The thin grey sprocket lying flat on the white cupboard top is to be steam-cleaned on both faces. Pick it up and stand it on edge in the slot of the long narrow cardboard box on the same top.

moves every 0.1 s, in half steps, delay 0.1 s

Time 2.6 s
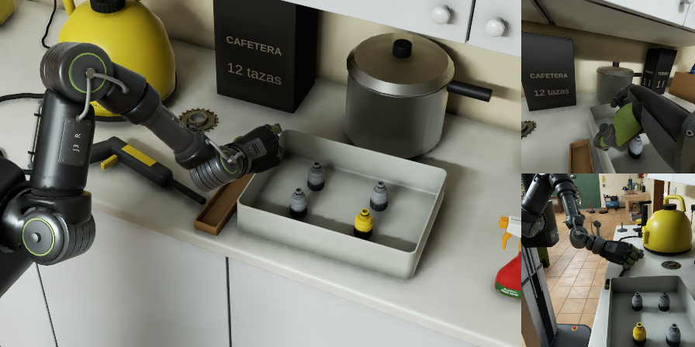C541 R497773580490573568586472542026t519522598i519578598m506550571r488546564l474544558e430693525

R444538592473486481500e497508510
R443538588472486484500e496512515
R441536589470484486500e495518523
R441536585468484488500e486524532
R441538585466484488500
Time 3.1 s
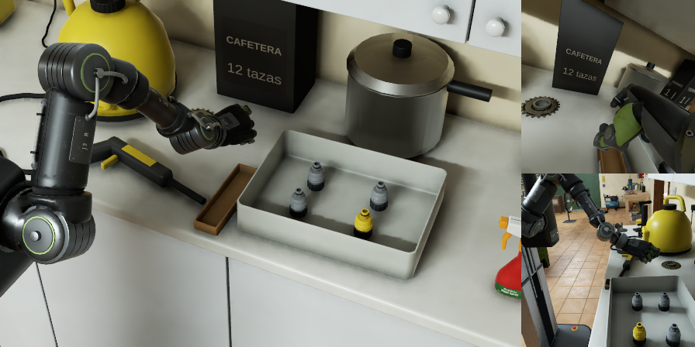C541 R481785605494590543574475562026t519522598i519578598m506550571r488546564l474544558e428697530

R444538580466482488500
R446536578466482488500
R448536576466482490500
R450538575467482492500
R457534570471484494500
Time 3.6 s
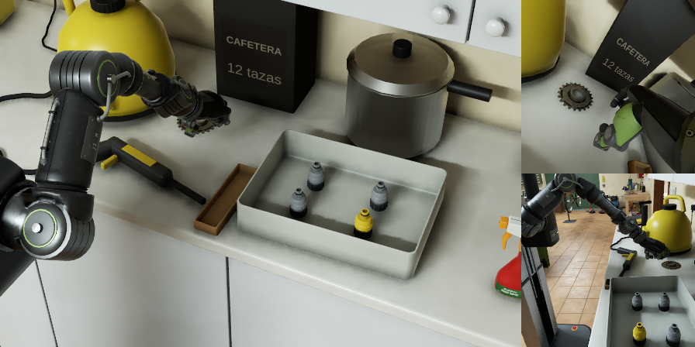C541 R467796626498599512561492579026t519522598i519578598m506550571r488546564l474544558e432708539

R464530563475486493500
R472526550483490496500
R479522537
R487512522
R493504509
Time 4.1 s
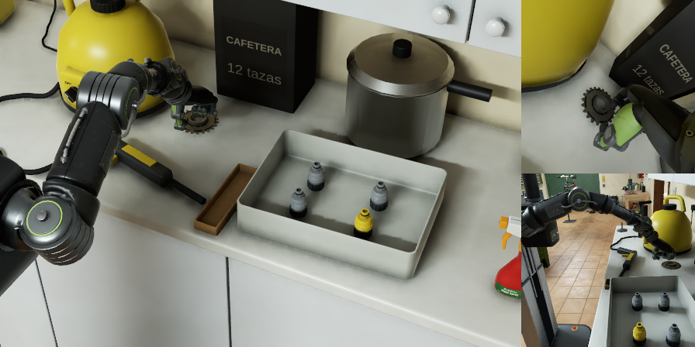C541 R461803637500600499555501583026t519522598i519578598m506550571r488546564l474544558e436723546

hold
hold
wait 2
R496496501
hold
hold
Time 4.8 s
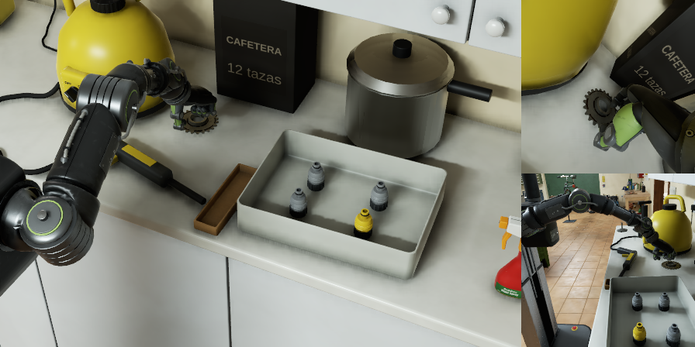C541 R461803638500600500555500583026t519522598i519578598m506550571r488546564l474544558e436724546

R498496498
hold
hold
R498502498
R498506500
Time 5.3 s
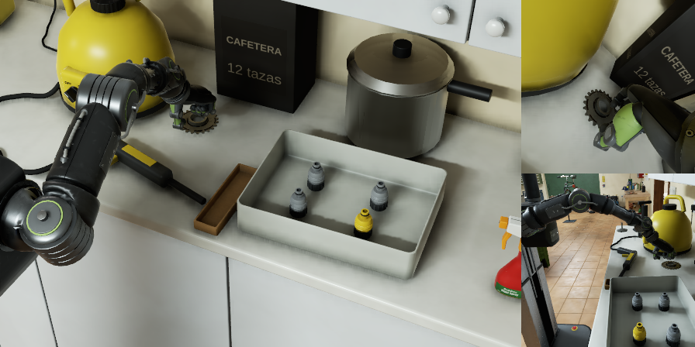C541 R461803638500600500555500583026t519522598i519578598m506550571r488546564l474544558e435723546

R498510500
R498510500
R496510501
R496510501
R498510500
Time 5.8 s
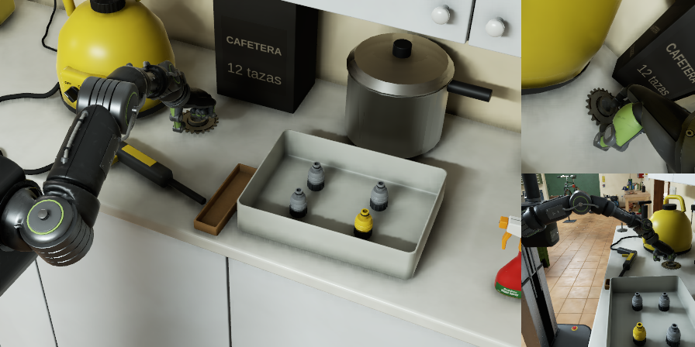C541 R460806638500600500555500583026t519522598i519578598m506550571r488546564l474544558e435726547

R498510500
R498510500
R498510500
R498508500
R498508498
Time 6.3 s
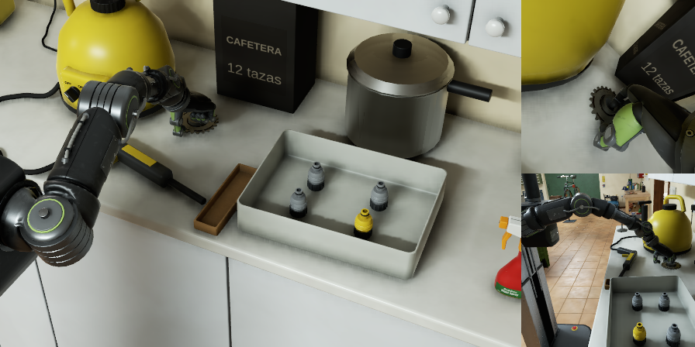C541 R460808639500600500555500583026t519522598i519578598m506550571r488546564l474544558e435728547

R498508498
R498508498
R498506500
R500504498
R500504498
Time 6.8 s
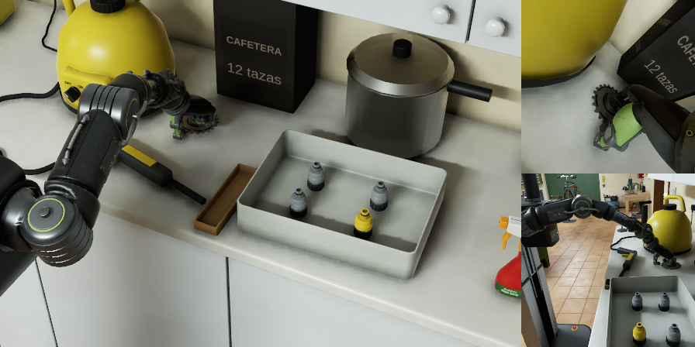C541 R460811639500600500555500583026t519522598i519578598m506550571r488546564l474544558e435730548

R498506498
R498508498t500501500
R498498498
Rt500501500
hold
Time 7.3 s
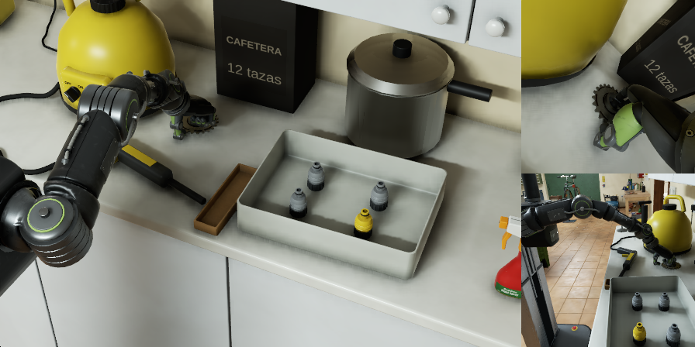C541 R460811639500600500555500583025t519523598i519578598m506550571r488546564l474544558e435730548

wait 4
R498500498
hold
hold
Rt500505500i501495500
hold
hold
Ri501495500
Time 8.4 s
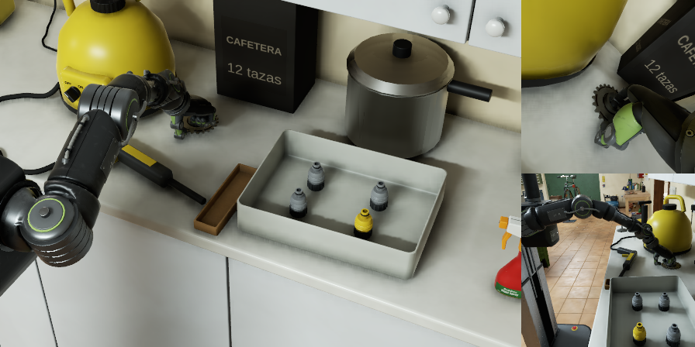C541 R460811639500600500555500583019t519527597i520574598m506550571r488546564l474544558e435730548

Ri500495500
Rt500502500i499500500
R500500498t500499499i500499499
Rt500502499i500497499m500500498r500500498l500500498
Rt501504498i501494498m500500497
Rr500500498l501500498
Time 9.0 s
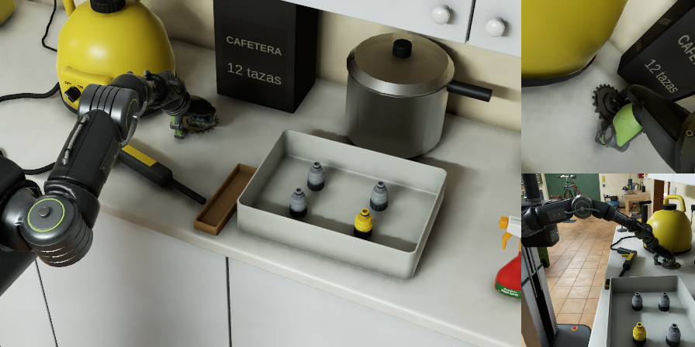C541 R460811639500600500555500583017t519527597i520572597m506550569r488546562l474544557e435730548

Rt500506498i501493498m500500497r500500498l501500498
Rr500500498
Rm500500497r500500498l500500498
Rr500500498l500500498
hold
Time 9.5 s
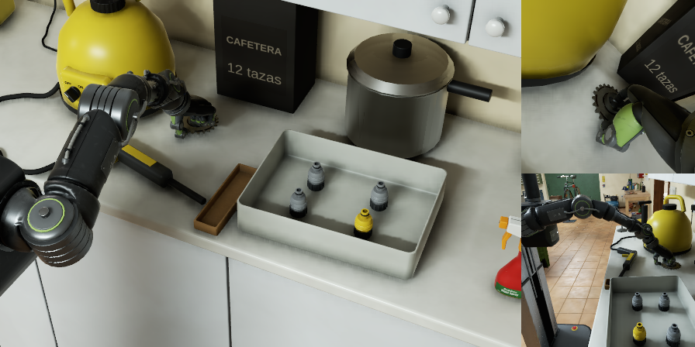C541 R460811639500600500555500583017t518528597i520572598m506550565r488546559l475544554e435730548

Rm500500498r500500498l500500498
hold
R498496498
R498490498t501505498m500500498r500500498l500501499
R500478498500498498500
R501466494499498496500
R503460490495496493500
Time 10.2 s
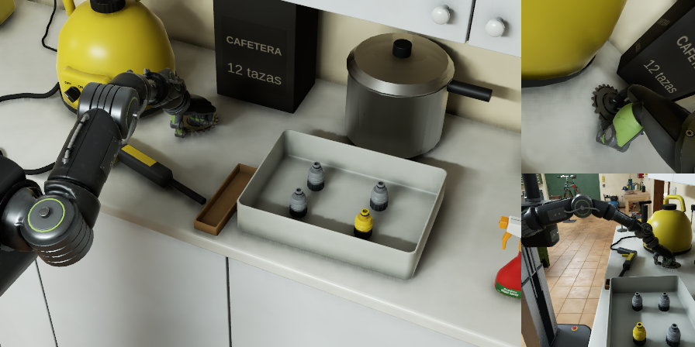C541 R461808638500600499555500584017t518528598i520572598m506550562r488546557l474545552e435727547

R504458483488494489500
R505456479482490486500
R510456470475488481500
R513456464473486477500
R515458460473484477500
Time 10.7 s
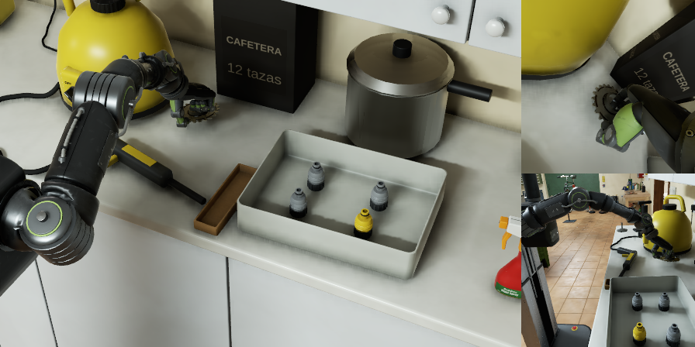C541 R463798633513598485549507587017t518528598i520571598m506550562r488546556l474545552e434719545

R514462456473484479500
R516464455473486477500
R516468453473486477500
R516472453471486478500
R516476451471486478500
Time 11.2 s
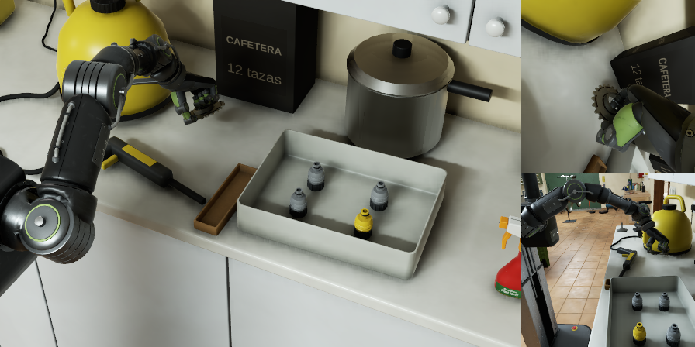C541 R468790622533588467540519590017t518528598i520571598m506550562r488546556l474545552e431713542

R516478451473486477500e492478489
R518478451473486477500t502506497r500501499l500501499e500478486
R516480451473484479500e498480486
R516482451473486479500e494482489
R516484451473486477500e496482488
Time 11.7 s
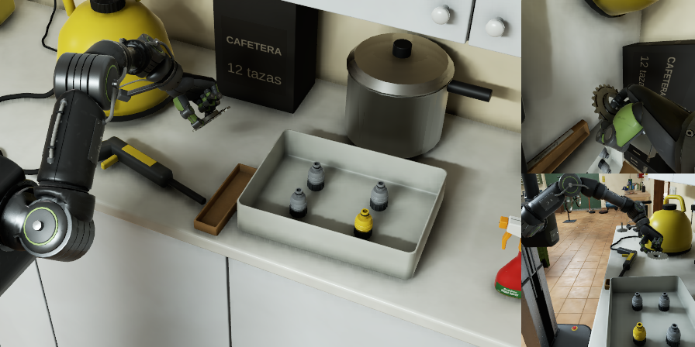C541 R474784608556568452532536588017t519528598i520571598m506550562r488547556l474546551e429706538

R516486451473486477500e500484488
R515488449471486478500e502484488
R514490452473486477500e499486490
R514492452473486479500e495486491
R514494452473486479500e497490490
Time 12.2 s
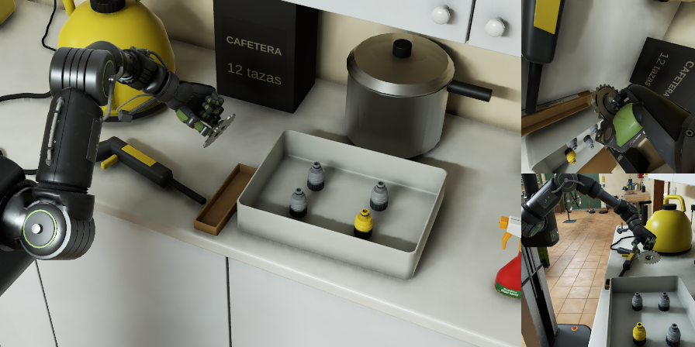C541 R479780595574542447529551581017t519528598i520571598m506550562r488547556l474546551e429702535

R516496451473486477500e503490490
R516498451473486477500e505494493
R514502452473486477500e499494496
R512504456473486479500e496498499
R511506460475488481500e502500500
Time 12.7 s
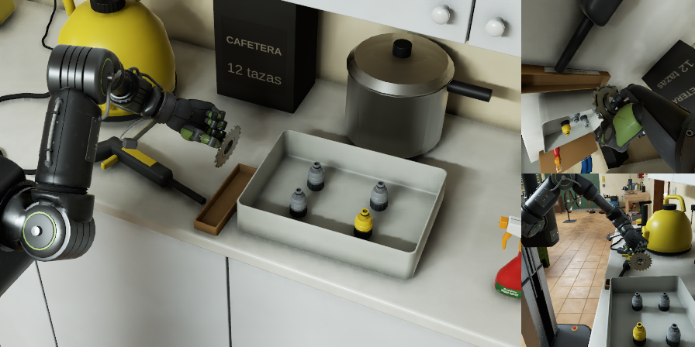C541 R483779583586513451531564570017t519528598i520571598m506550562r488547556l474546551e429700534

R509510464482490486500e508502501
R509518464489494491500e504502501
R508522471495498495500e499506504
R504520481e499508506
R499514492
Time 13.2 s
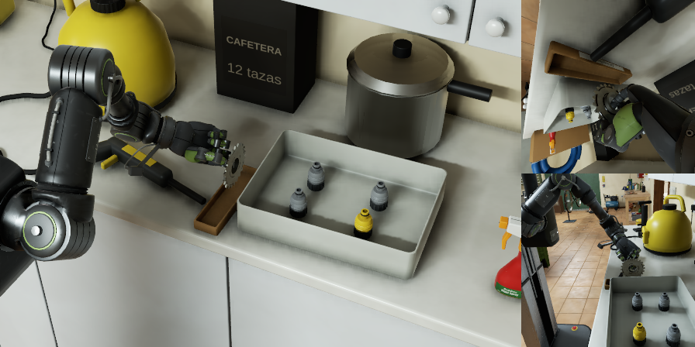C541 R486783575590499456533569564017t519528598i520571598m506550562r488547556l474546551e429702534

R497506496500500500500
hold
hold
R498498500
R500500500
R500506502498500500500
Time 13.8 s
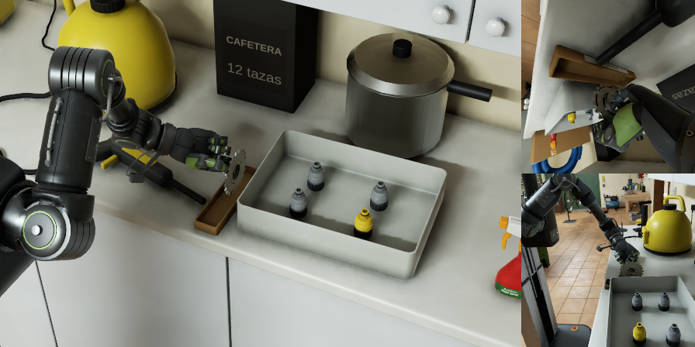C541 R486785574590499456533569564017t519528598i520571598m506550562r488547556l474546551e429702535

R502508502
R502510502
R502510500t500506496r500501499
R502508498498500500500
R504506497
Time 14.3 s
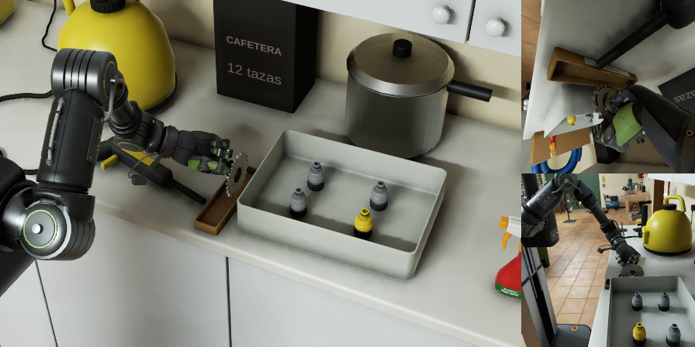C541 R487788574590499456532570563017t519528598i520572598m506550562r488548555l474546551e430704537

R504506497
R502506498
R502504498
R502502498
R500502498
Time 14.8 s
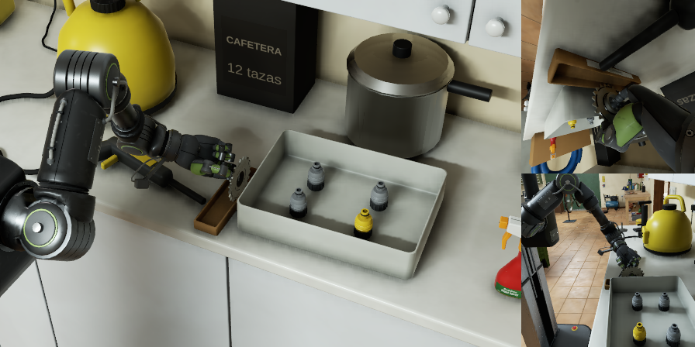C541 R489789574590498456532571563017t518528598i520572598m506550562r488548555l474546551e431705537

R500504498
R498504498
R498502498
R498502498
R498502498
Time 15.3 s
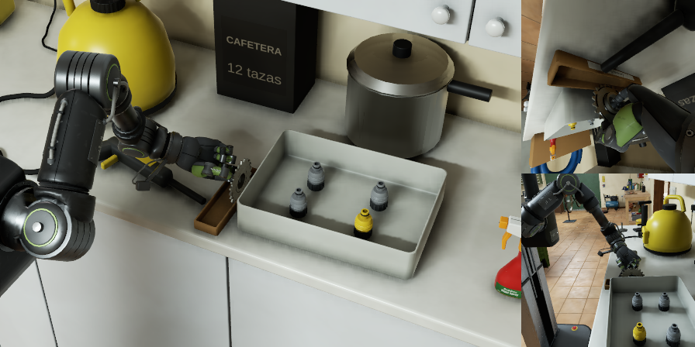C541 R489791574590498456532571563017t518528598i520572598m506550562r488548555l474546551e431706538

R498504498
R498504500
R498498500
hold
hold
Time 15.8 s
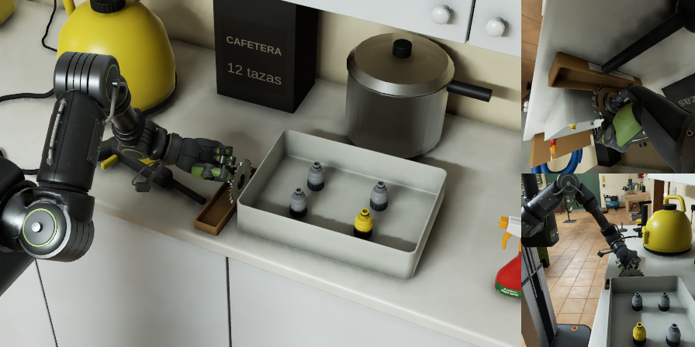C541 R489791574590498456532571563017t518528598i520572598m506550562r488548555l474546551e430706538

hold
hold
hold
hold
R498500500e512500498
Re514500498
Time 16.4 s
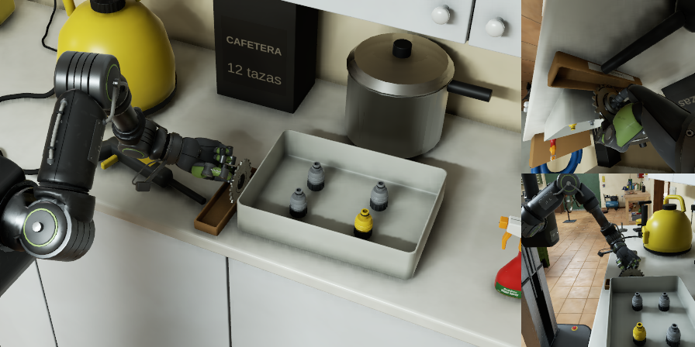C541 R489791574590498456532571563017t518528598i520572598m506550562r488548555l474546551e431706538

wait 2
Rt500503498i500497499
Rt500501500i500499500
Rt500499500i500501500
Rt500498500i500502500
Rt500497500
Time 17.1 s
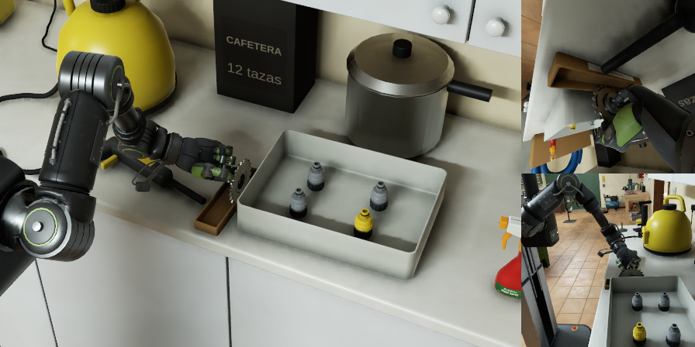C541 R489791574590498456532571563018t518527598i520572598m506550562r488548555l474546551e432706538

Rt500498500i500502500
hold
Rt501501500m500500504r500500501l500499501
Rm500500505r500498505l500499504
Rm500500505r500499504l500499503
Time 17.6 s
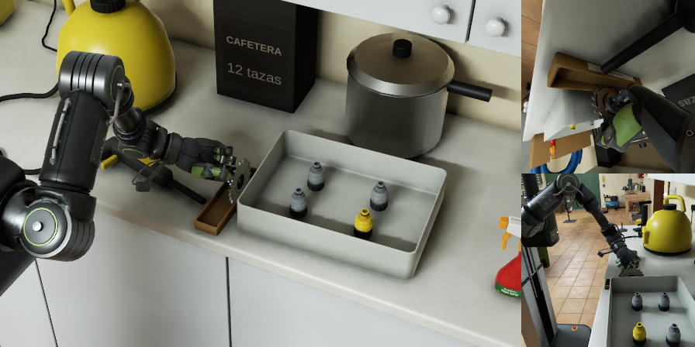C541 R489791574590498456532571563020t519526598i520574598m506550565r488548556l474545552e432706538

R500496498502500502500m500500505r500499506l500499505
R502496498503500504500m500500504
R502496498503500506500r500499504l500499504
R502498498503500506500
R502498498503500506500m500500501
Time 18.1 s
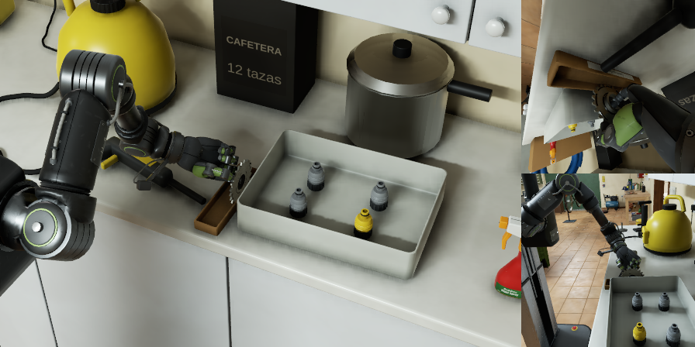C541 R489791574590502456530571564020t519526598i520574598m506550570r488546563l474544558e433705537

R502498498503500506500
R502498498503500508500
R502498498503500508500
R502498498503500506500
R502498498503500506500
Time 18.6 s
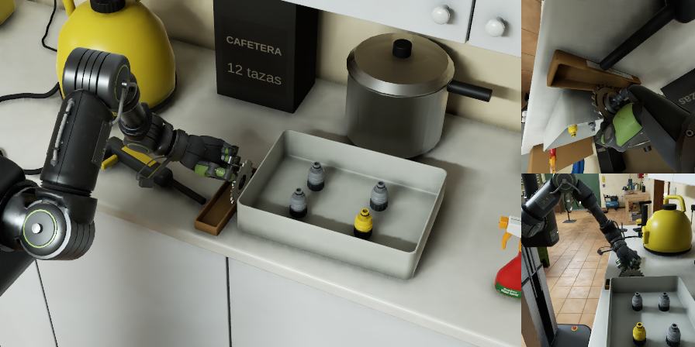C541 R490791573589509456526571566019t519526598i520574598m506550571r488546563l474544558e435703534

R500498498
R498498498502500502500
hold
hold
hold
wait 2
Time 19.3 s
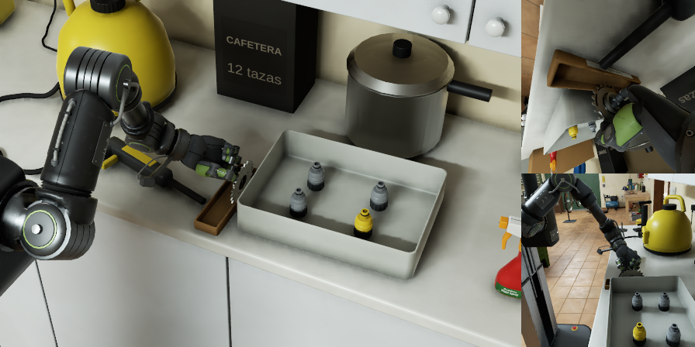C541 R490791573589511456524570567019t519526598i520574598m506550571r488546563l474544558e436702534

R498500498
hold
hold
hold
hold
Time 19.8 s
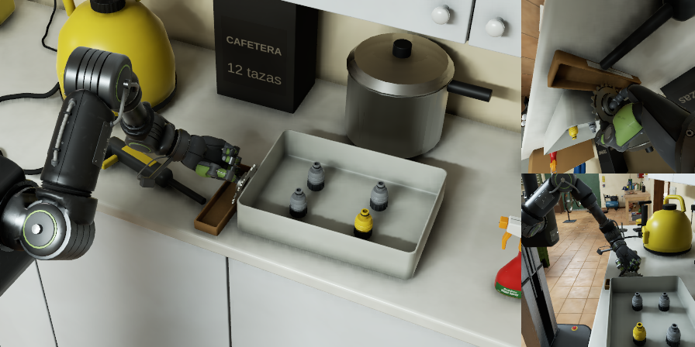C541 R490791573589511456524570567019t519526598i520574598m506550571r488546563l474544558e436702534

hold
hold
R500498500499498506500t499498499i499502499
R502498500496496515500
R504496497495494521500
R504496497493490525500t500499500i500501500
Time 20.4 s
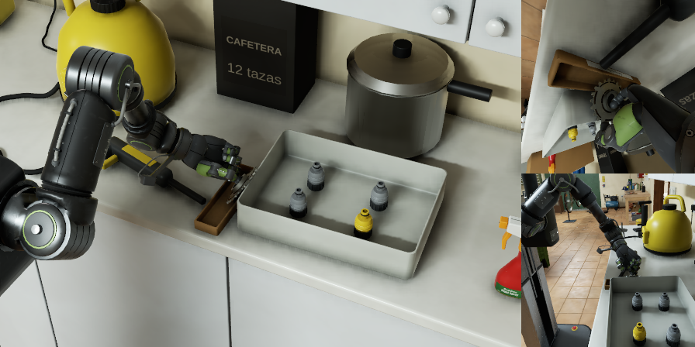C541 R491791573589517458518573566022t518525597i520576597m506550571r488546563l474544558e439700531

R506498499494490529500
R506498501492490531500
R508498501492490531500i500499500
R508498501492490531500
R508498499492490529500
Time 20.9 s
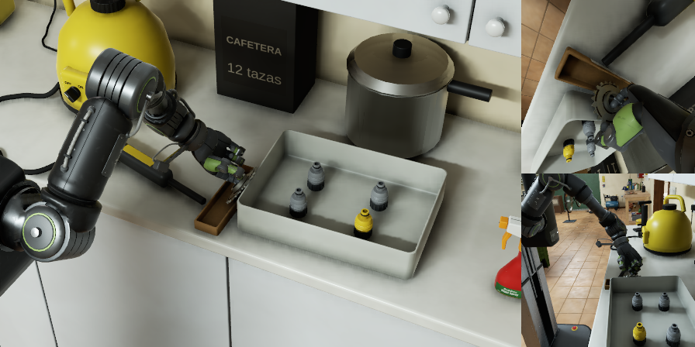C541 R493792573585538464492578562022t518525597i520576597m506550571r488546563l474544558e451698521

R506500499492490527500
R504500501493492523500
R504502499494494519500
R502500500496494515500
R500498500497496510500
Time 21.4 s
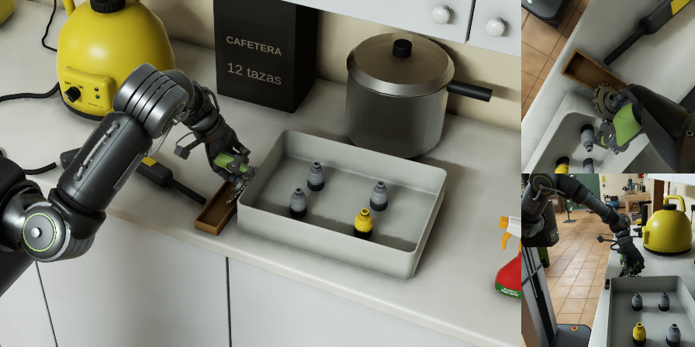C541 R495793573578552467472578556022t518525597i520576597m506550571r488546563l474544558e459701516

hold
R498498500500500502500
hold
hold
R500500498
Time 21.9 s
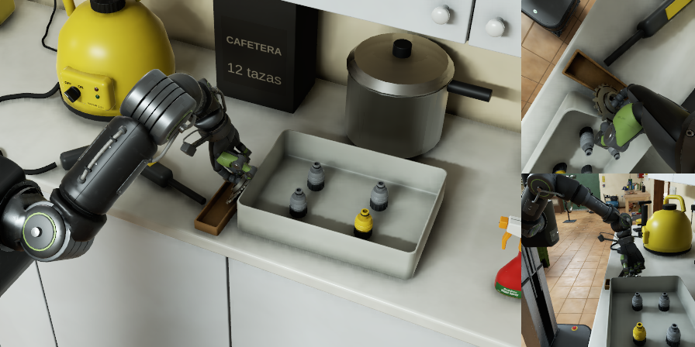C541 R495793574576556468466577555022t518525597i520576597m506550571r488546563l474544558e462702514

hold
R500500498
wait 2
Rt500502500i500498500
R498500500t500505500i500496500
Ri500496500
Ri500501500
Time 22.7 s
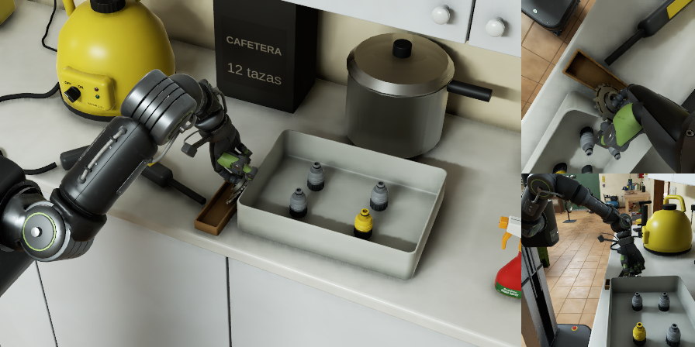C541 R495793574576556468466577555019t518527597i520574597m506550571r488546563l474544558e462702514

Rt500502500
Rt500499500i500498500
Rt501501498i501495499m500500498r500501498l500500498
Rt501504498i501492499m500500497r500500497
Rl501500498
R496500501t501506498i501494498m500500497r500500498l501500498
Rt500504499i500496499r500500498
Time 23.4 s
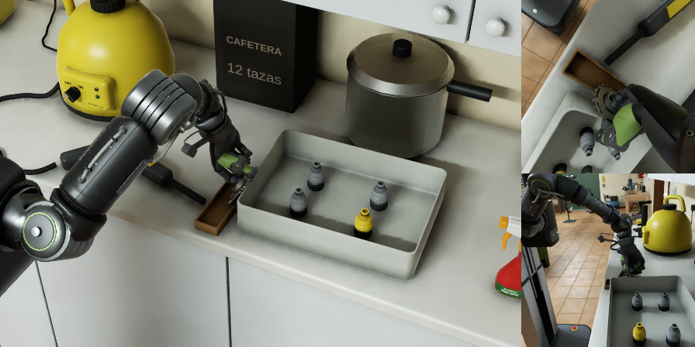C541 R495793574576556468467577555017t519528597i520572598m506550568r488546561l474544556e462703514

Rt500503499i500497499m500500497r500500498l500500498
Rr500500498l500500498
Rt501504498i501496499m500500498r500500498
Rt500503498i500497499m500500498r500501499
Rm500500499l500501500
hold
R498498500t500502499m500500501
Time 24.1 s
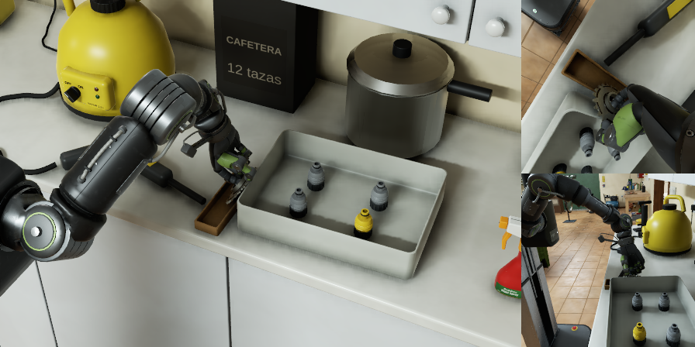C541 R495793574576556468467577555017t518528597i520572598m506550564r488547558l475544553e462703515

R498492500
R498486500498500498500
R496484501497500494500e496498501
R492486501497502490500t501502499
R490488501496502486500
R490488503494502483500t501503499
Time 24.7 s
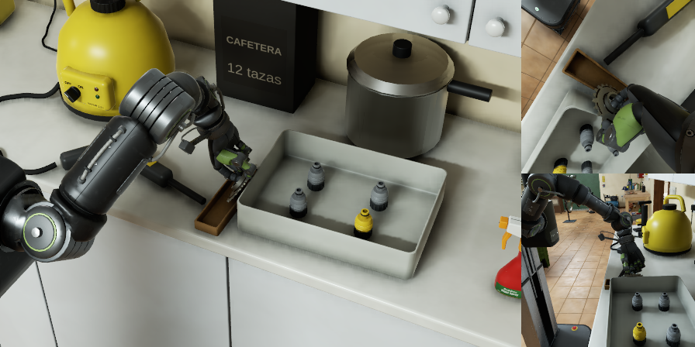C541 R495791574578552466471579553017t518528598i520572598m506550565r488547558l475545553e459701516

R488486504489502477500t501504498i501496498m500500499l500500499
R486482504486502472500i501495499m500500498r500501499
R485482506486502468500t501505497i501494498r500501498
R485482506485504466500t501506497m500500498l500500499
R482482504485504466500r500500498
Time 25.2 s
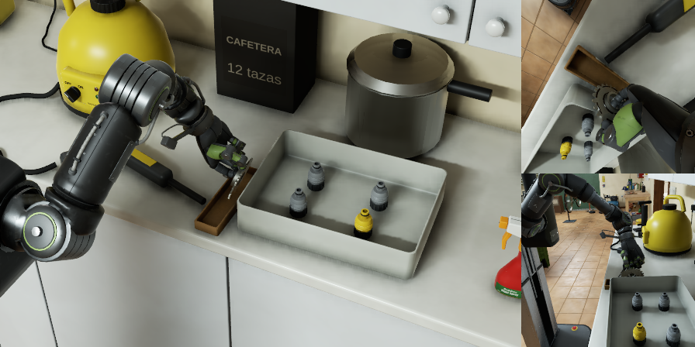C541 R492787575587528460492589544017t519528597i520572598m506550563r488548557l474545552e448701526

R482484504486502468500m500501499e459514540
R484488504488502473500l500501499
R488492504491502481500
R490494503494502485500
R490496501496500488500
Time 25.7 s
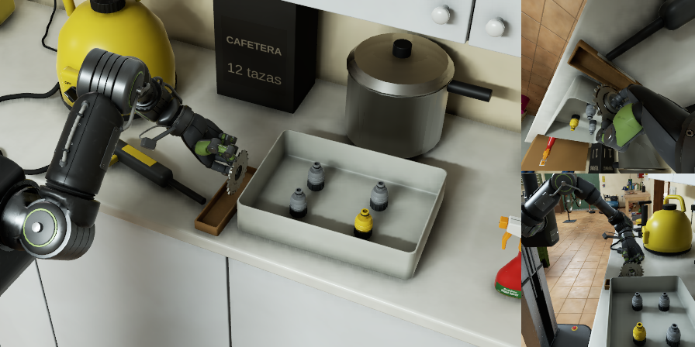C541 R489783576590502456514593534017t519528597i520572598m506551562r488548555l474546551e439704534

hold
R496498499500500498500
hold
hold
hold
R500502498
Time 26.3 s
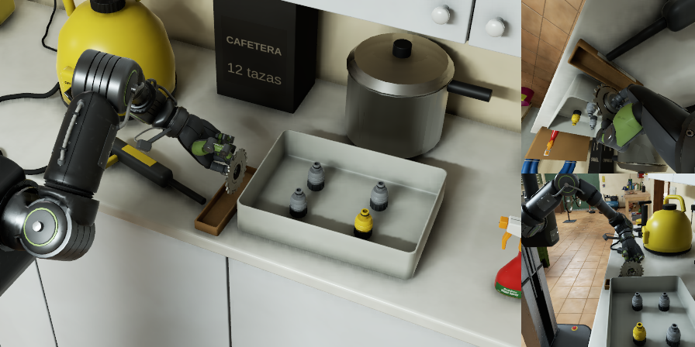C541 R488783577590498456518593533017t519528597i520572598m506551562r488548555l474546551e438705535

R501506496500502500500
R503510496500504502500
R503510496
R501508496
R501508496502502500500
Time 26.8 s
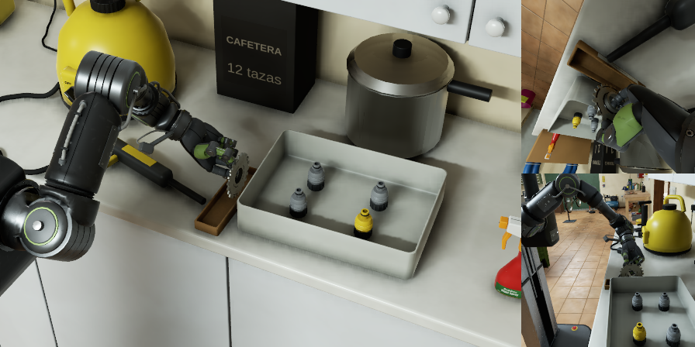C541 R489786576589499455518593533017t519528597i520572598m506551562r488548555l474546551e439706536

R502508498
R502508498
R502506498
R501506496
R501504496
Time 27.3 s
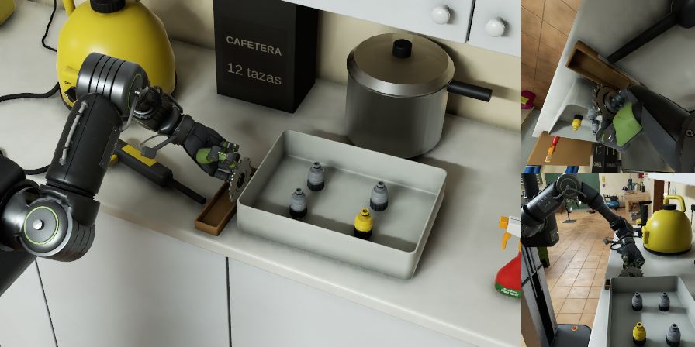C541 R490788575589500454518592534017t519528597i520572598m506551562r488548555l474546551e439708537

R500502498
R498502498
R498502498
R498502498
R498502498
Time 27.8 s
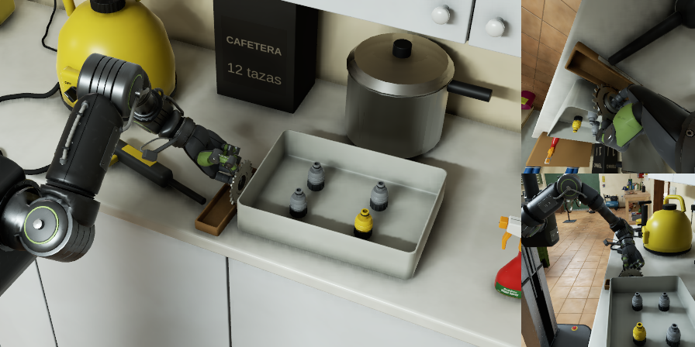C541 R491789575589500454518593534017t519528597i520572598m506551562r488548555l474546551e440708537

R498502498
R498504498
R498498498
hold
hold
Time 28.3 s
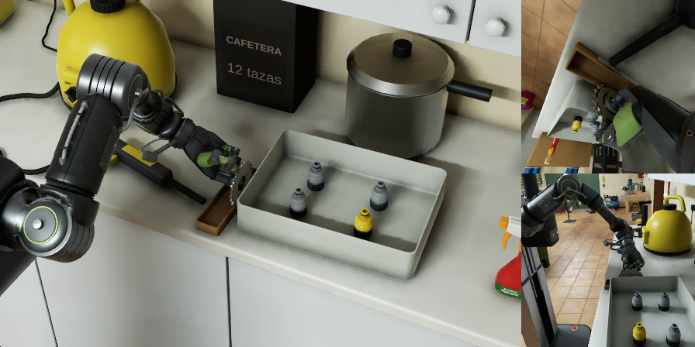C541 R491789575589500454518592534017t518528598i520572598m506551562r488548555l474546551e439708537

R498498500
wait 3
R498500500
hold
R498500498
hold
hold
Rt501505498i501495499
Rt500502499i500498499
Rt500499500i500501500
Rt500498500i500502500
Rt500498500i500503500
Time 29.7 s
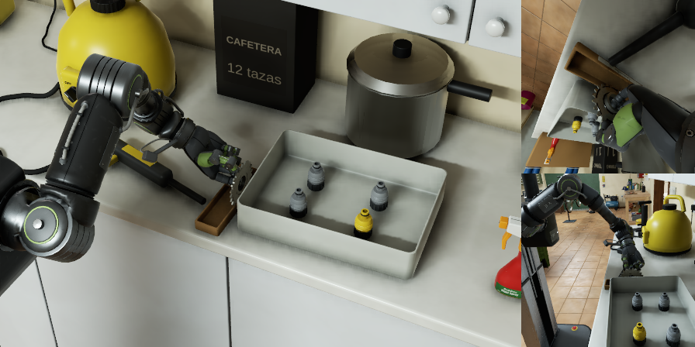C541 R491790575589500454518592534018t518528598i520572598m506551562r488548555l474546551e439709538

Rt500498500i500502500
Rt500499500m500500502r500500501l500500501
Rm500499505r500498503l500499503
R498496500m500499506r500499505
Rm500499506r500499503l500499504
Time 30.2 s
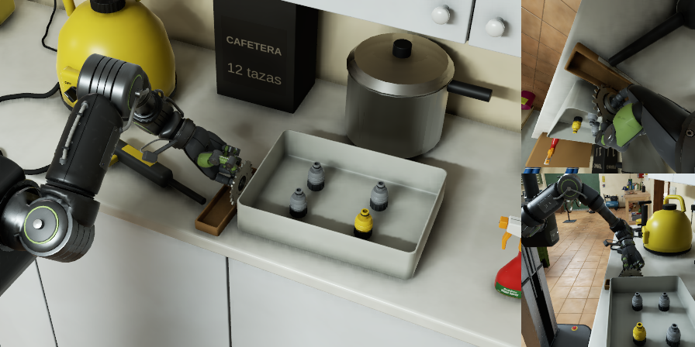C541 R491790575589500454518593534020t518526598i520574598m506550566r488546558l474545553e439709538

Rr500500502l500499503
R500498498500500502500r500500503l500499503
R500498498501500504500
R500498498503500504500l500500501
R500498498503500504500
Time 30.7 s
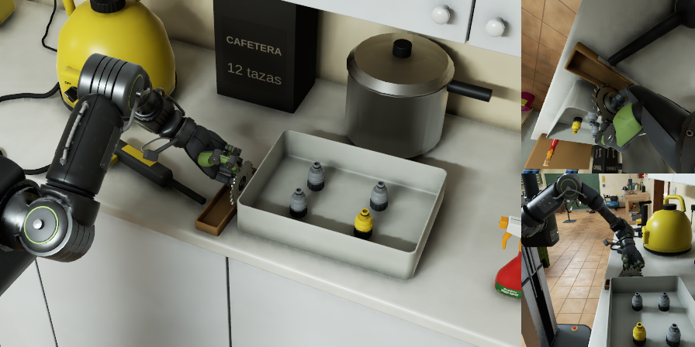C541 R491789575589502454516593534020t518526598i520574598m506549569r488546562l474544557e440708537

R500498498503500504500
R500498498503500504500
hold
hold
hold
R500498498500500502500
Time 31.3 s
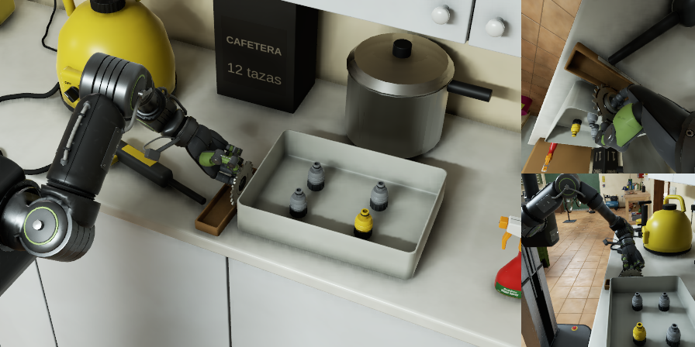C541 R491790575589505454514592536020t518526598i520574598m506549569r488546562l474544557e441707536

R500498498501500504500
R500498498503500504500
R500498498503500504500
R502498498503500504500
hold
